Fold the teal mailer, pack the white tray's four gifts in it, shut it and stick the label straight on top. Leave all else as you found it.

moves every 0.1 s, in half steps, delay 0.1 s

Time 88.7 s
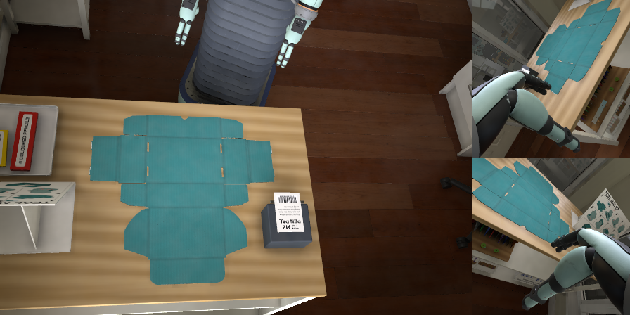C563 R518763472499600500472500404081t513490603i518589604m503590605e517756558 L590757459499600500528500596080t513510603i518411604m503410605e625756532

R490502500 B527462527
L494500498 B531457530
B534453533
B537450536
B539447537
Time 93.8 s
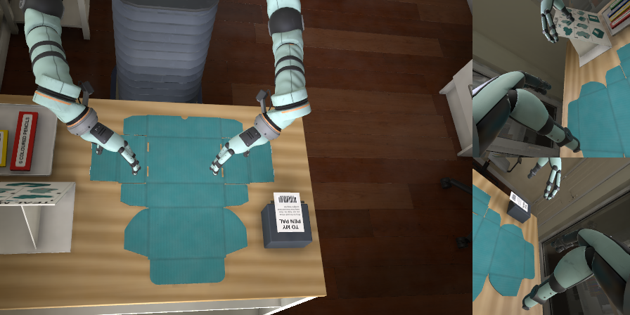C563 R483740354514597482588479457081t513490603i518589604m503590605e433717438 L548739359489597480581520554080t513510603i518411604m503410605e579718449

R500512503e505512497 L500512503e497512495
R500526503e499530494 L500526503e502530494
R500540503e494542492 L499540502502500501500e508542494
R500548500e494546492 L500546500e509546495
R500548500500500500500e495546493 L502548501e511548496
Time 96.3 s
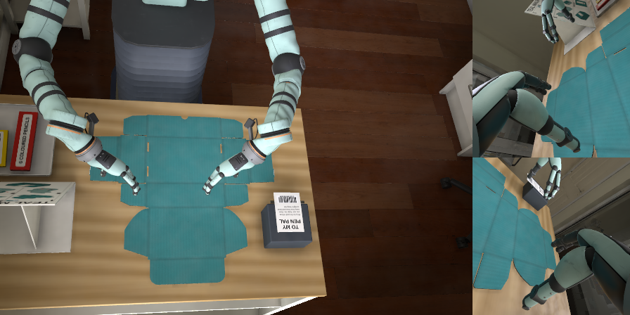C563 R483773354514597482588479457081t513490603i518589604m503590605e421755432 L547772359489597481581520554080t513510603i518411604m503413606e592755445

Li496500500m502536462
Lm501516471
Lm501504488
Lm500502494
Lm500500496
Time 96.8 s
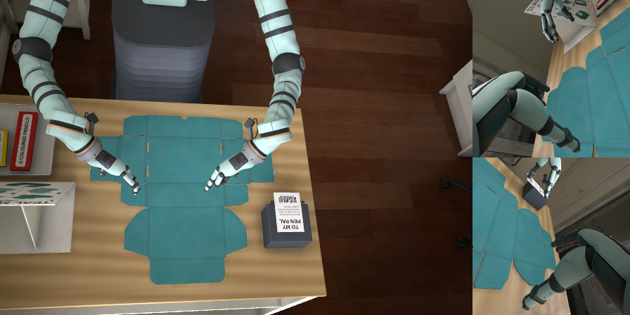C563 R483773354514597482588479457081t513490603i518589604m503590605e421755432 L548773359489597480582520554060t513511603i513412604m505463566e592755445

Lm500500497
Ri499500500m500490501
Ri497500500m500463490
Ri496500500m501451469
Ri496500500m502464462
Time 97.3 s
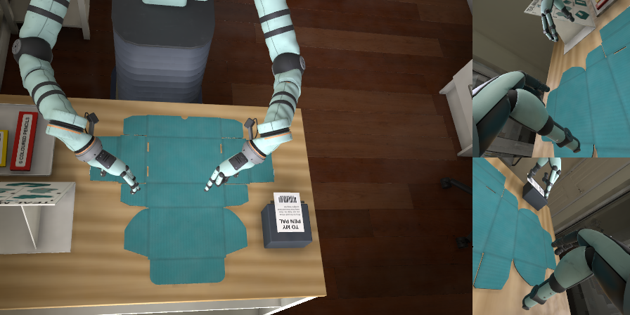C563 R483773354514597482588479457079t513490603i517589604m503574605e421755432 L548773359489597480582520554060t513511603i513412604m505463562e592755445

Rm501484471
Rm501496488
Rm500498494
Rm500500496
R500506503t500505501i500495501m500500497 L497504503502496501500t500495501i500505501
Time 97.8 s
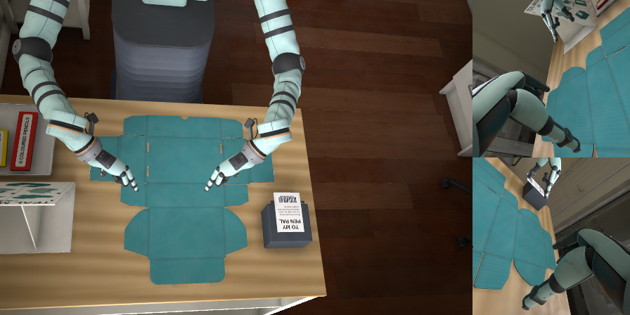C563 R483773354514597482588479457060t513489603i513588604m505537565e421755432 L548773359489597480582520554060t513511603i513412604m505463562e592755445

R500522503t500509500i500490496 L495520506506486499500t500491500i500510496
R503536503t500511496i500488491 L492532506508478496500t500489496i500512491
R503540503t500513489i500491488 L491534508510476498500t500487489i500509488
R503538503t500511487i500491489 L491534508510478498500t500488487i500509489
R502538504t500510490i500497494 L492534506510478498500t500490490i500503494
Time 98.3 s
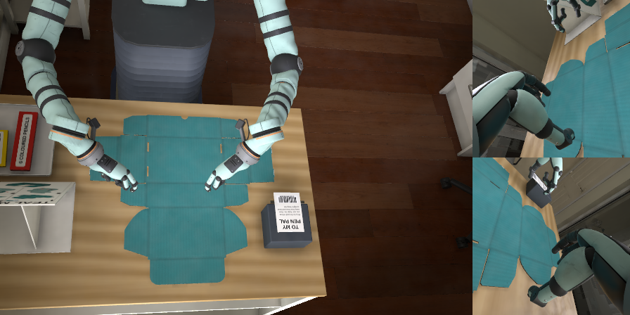C563 R483780354514597482588479457039t513503600i513573597m505537562e423758433 L546779360493599485573516567039t513497600i513427597m505463562e592758447

R502540504t499504495i500497497 L492536506510478498500t499497495i500503497
R503540503t500503499i500498500 L491536508508478496500t500497499i500502500
R503538503t500502500i501494499 L491536508509476495500t500498500i501506499
R503538503t501500500i500499500 L491534505511476496500t500499500i500501500
R503538503t500501500i500500501 L492538506510478498500t500499500i500500501
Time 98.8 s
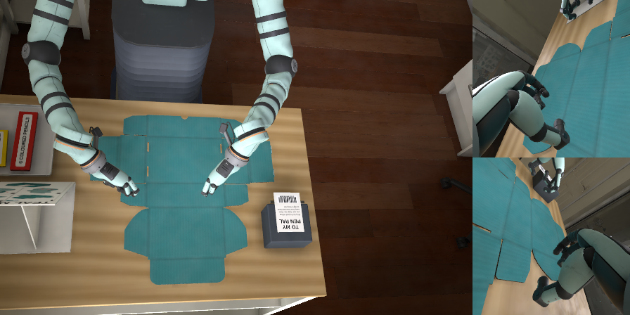C563 R484792354514597482588479457026t513512591i513566591m505537562e425762436 L544790361498600493557507582026t513488591i513434591m505463562e588762448

R500538503i500501501 L492546506507482498500i500499501
R500530503 L493540505506486499500
R500514503 L499518504
hold
L500496503
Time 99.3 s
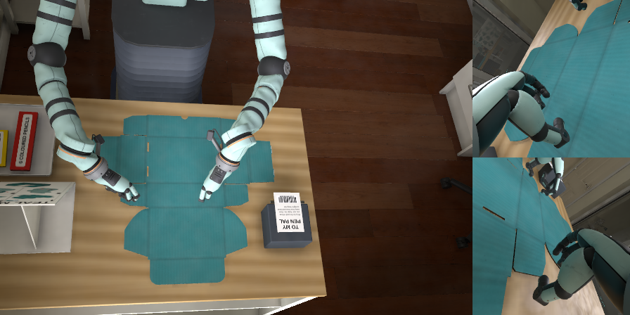C563 R484801354514597482588479457025t513513591i513566592m505537562e428764437 L542800362500600500544500590025t513487591i513434592m505463562e584765449

R500496503
hold
R500496503
R500494503
R499494504
R499494504
R500496503 L500496503
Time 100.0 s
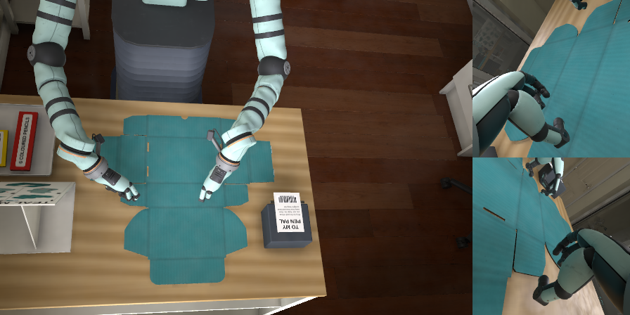C563 R484801355514597482588479457025t513513591i513566592m505537562e427764437 L542800362500600500544500590025t513487591i513434592m505463562e584765449

hold
R500498503 L500498503
R503510503 L500510503501500498500
R506522502502498501500 L500524503
R509524502 L502526501
R507518504 L502520501
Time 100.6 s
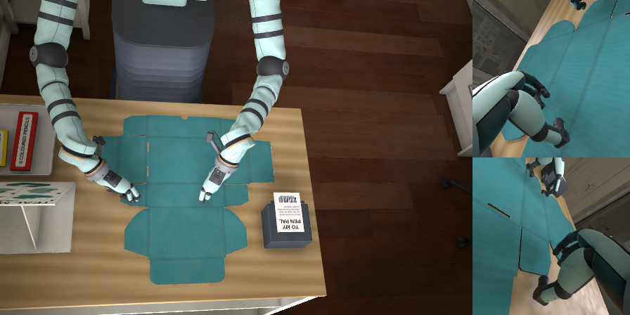C563 R485805355514597482588480457025t513513591i513566592m505537562e429765437 L543804363500600500544499590025t513487591i513434592m505463562e584765450

R505508504 L500510503
Ri500500499
Rt502499500
hold
L500502500i500500499
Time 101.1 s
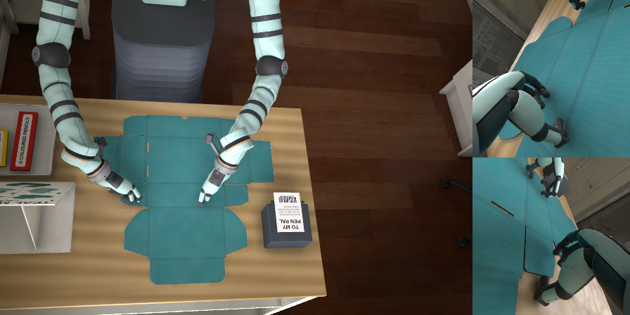C563 R486806355514598482588480458025t512514590i513565591m505537562e430765437 L543806363500600500544500590025t513487591i513435591m505463562e583766450

R507500504t503499501 L499508502
R513498503 L499512502
R514498501498502499500t503499501 L493514502i500499501
R514498501 L489514501
Rt505501500 L490514500500500500500t503501501
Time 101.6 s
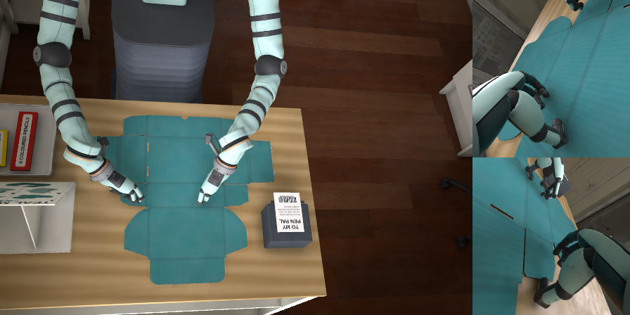C563 R487806355513597482588480457027t511511591i513566591m505537562e431765437 L542807363500600500544500590024t511486590i513435590m505463562e583766450

Li499498502
R510498500t507503499
Lt505501501
Lt506501501i499496503
Rt508504498
Rt508505498 Lt507501501i499495503
R509498502 L497514503i499494503
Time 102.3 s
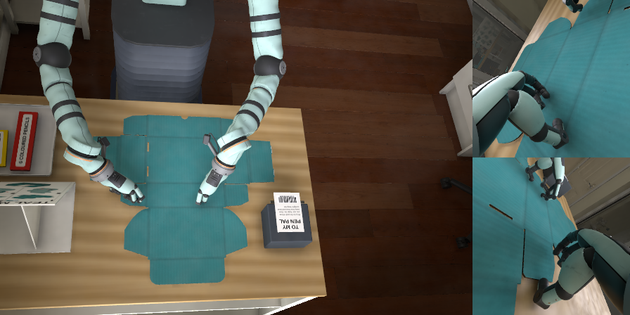C563 R487806355513597482588480457028t512511591i513566591m505537562e431765437 L541807362501600500544500590023t512487590i514437590m505463562e582766449

R509498502t508505498 Lt506502501i499493503
R509494502t508505498
R509490502 Li499492503
R512486502t508505497
R513482503 Li499491503
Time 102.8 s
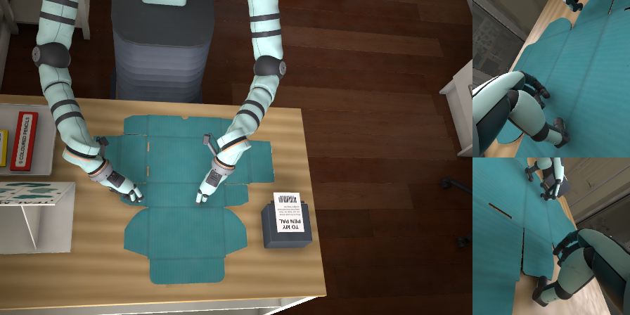C563 R487805355513597482588480457026t513512591i513566591m505537562e431765437 L541807362500600500544500590024t513487590i514436591m505463562e582766449

R514478501 Li498491503
R514476501
R514482501 Lt502502501
hold
Rt504502498
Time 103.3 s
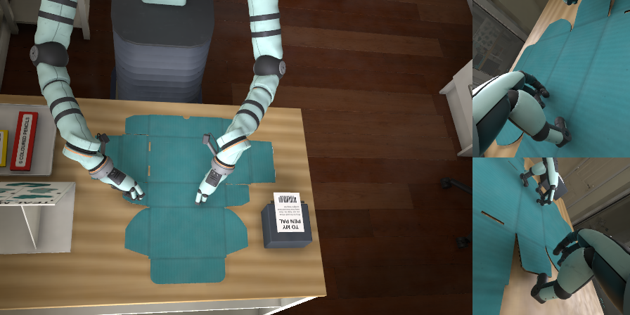C563 R488801355513597482588480457024t516514590i513566591m505537562e430764436 L541807362500600499544501590025t515487590i513434591m505463562e582766449

Rt504502499 Lt501502501
R513498500t503502499
R517488501500504500500
R523476501498510499500t503502499 Lt501502501
R527472499498514499500t503501499 Lt500503501
R533472498498514499500 Li499493503
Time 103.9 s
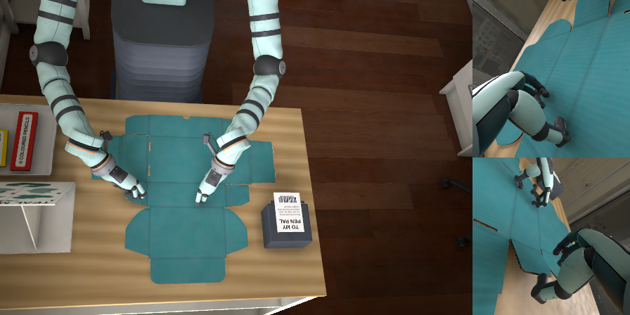C563 R489797355513597481586480454024t516514590i513566591m505537562e429764436 L541807362500600499544501590025t515487590i513434591m505463562e582766449

R537474499497516497500 Lt500503501
R543480499498518496500t503501500 Lt500503501i499493503
R548486498497520497500t503500500
R551494498497522500500 Li499494503
R551508498498522499500t502498501 L504516501t499504501
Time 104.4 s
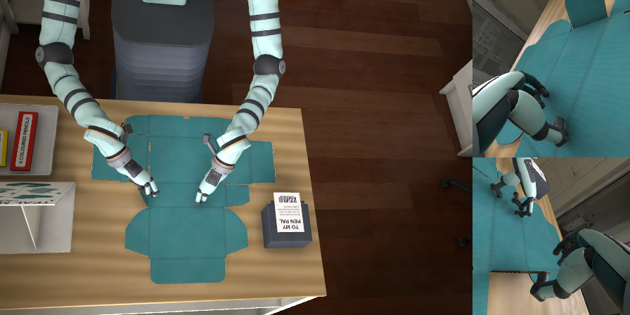C563 R499789355510597477578478441023t517516589i513566591m505537562e433764435 L541806362500600499544501590025t514486591i513433591m505463562e582766449

R551518498497522497500t501497501 L507516501
R543528499496522499500t499496501 L509516502
R540524499494520498500t498497501e534510510 L509516502i499495503
R536522501496518499500t498498501e526502503 L509516502t498505501
R533524501497516500500e521498499
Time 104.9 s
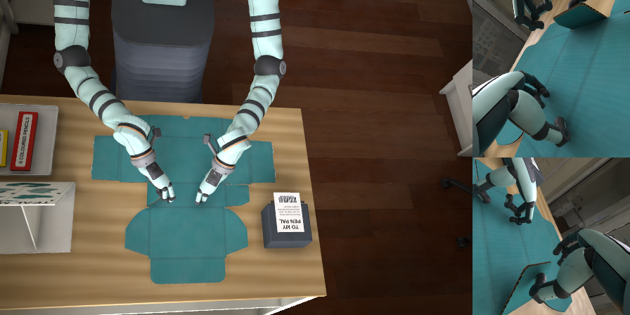C563 R511795355506596473563475426026t517512590i513566591m505537562e445766437 L541806362500600499544501590025t515486591i514434592m505463562e582766450

R527526502497510500500t499499500e515494494 L509516502t497505500i498495503
R520526501t499500500e511494496
R516522500e511498499
R510516500t499500500e508500499 Lt499504500
Rt499501500 Lt499501500i499500501
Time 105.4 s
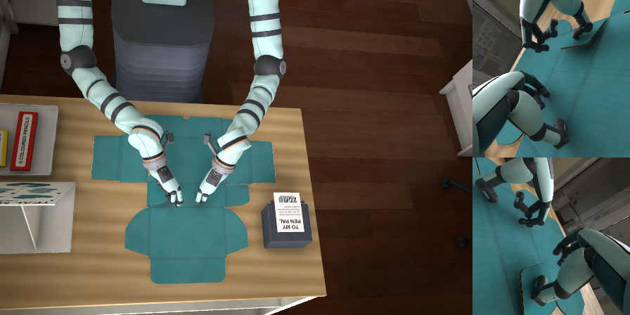C563 R516802355505596472560475424027t515512591i513566591m505537562e448766437 L541806362500600499544501590026t513488591i513434592m505463562e582766450

Rt500501500 Lt500497500i501505499m500500499
R490480500t500501500 Lt500492499i501510497m500500497
R476460498500498500500 Lt500490498i502511497
R458458497502486501500e458494494 Lt499492499i501505499m500500497
R444464498504474501500 L503510500t499504501i499492502m500500502
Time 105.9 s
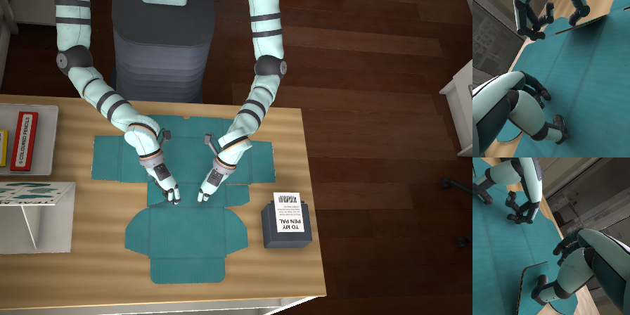C563 R512796355505596472562475426026t515513590i513566591m505537562e445765436 L542807363500600500544500590016t515483589i515443589m505463560e582766450

R436474499506468499500t499500500 L500496500t498506502m500500503
R430478500506468499500 L500480500t497507502i498492502
R429466501506474499500 L502464501t498505501i499494501
R429452504507480498500t499500500 L501454506t500501500i500498500
R440444516507484498500 L496452515500504500500t501499499i500501500
